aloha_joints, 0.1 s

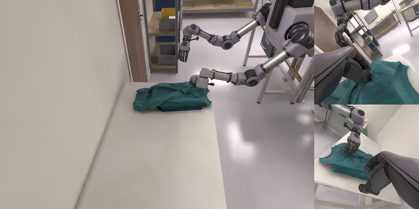R joints 42 7 78 51 -98 -56, 624 -189 1007, 6 17 -98, 33 93 18, 44, tips 15 17 125, 23 76 126, 5 76 125, -13 77 122, -34 77 110. L joints 31 -8 73 52 -91 -74, 563 20 904, 3 -38 -92, -8 92 -38, 0, tips 13 -48 121, 21 -57 126, 5 -57 125, -11 -50 122, -29 -52 110. Torso joints 504. Base. Camera 834 1278 1868, 3 -74 -67, -100 2 -6
[0.544, -0.137, 1.270, 0.902, -1.590, -1.293, 0.00, 0.013, -0.048, 0.121, 0.021, -0.057, 0.126, 0.005, -0.057, 0.125, -0.011, -0.050, 0.122, -0.029, -0.052, 0.110, 0.724, 0.126, 1.368, 0.891, -1.713, -0.980, 0.46, 0.015, 0.017, 0.125, 0.023, 0.076, 0.126, 0.005, 0.076, 0.125, -0.013, 0.077, 0.122, -0.034, 0.077, 0.110, 0.504, 0.000, 0.000, 0.000]

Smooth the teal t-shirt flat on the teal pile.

[0.546, -0.137, 1.268, 0.897, -1.589, -1.293, 0.00, 0.016, -0.043, 0.121, 0.021, -0.058, 0.124, 0.005, -0.062, 0.124, -0.012, -0.065, 0.123, -0.032, -0.065, 0.111, 0.725, 0.126, 1.367, 0.891, -1.713, -0.980, 0.46, 0.015, 0.017, 0.125, 0.023, 0.076, 0.126, 0.005, 0.077, 0.125, -0.014, 0.077, 0.122, -0.034, 0.077, 0.110, 0.504, 0.000, 0.000, 0.000]
